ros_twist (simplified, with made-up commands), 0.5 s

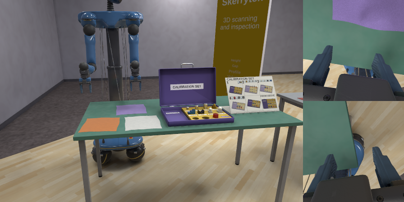R 451 -240 136, 0 0 -100, 0 -100 0, 64. L 451 199 137, 0 0 -100, 0 -100 0, 71. Base. Camera 2356 89 594, -95 13 -29, 13 99 -1

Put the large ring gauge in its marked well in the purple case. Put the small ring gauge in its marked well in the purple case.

right_twist: {linear: {x: 0.000, y: 0.000, z: 0.000}, angular: {x: 0.00, y: 0.00, z: 0.00}}
right_gripper: {position: 0.064}
left_twist: {linear: {x: 0.000, y: 0.000, z: 0.000}, angular: {x: 0.00, y: 0.00, z: 0.00}}
left_gripper: {position: 0.071}
cmd_vel: {linear: {x: 0.005, y: 0.236}, angular: {z: 0.000}}
